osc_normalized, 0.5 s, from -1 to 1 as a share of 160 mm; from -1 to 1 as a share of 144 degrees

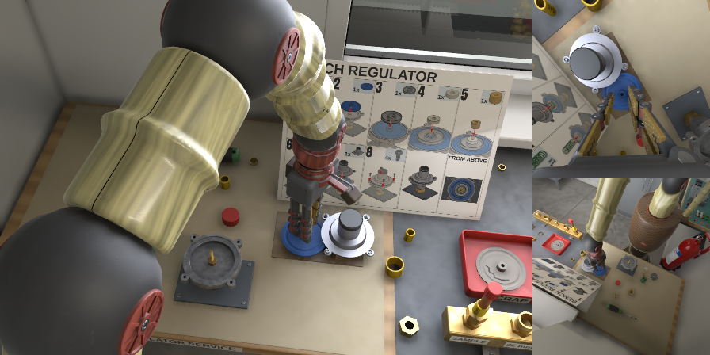R 552 -223 54, 0 0 -100, -84 55 0, 30. Camera -37 -179 950, 61 4 -79, 7 -100 1

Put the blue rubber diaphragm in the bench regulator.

[-0.002, 0.009, -0.058, 0.000, 0.000, 0.000, 0.55]
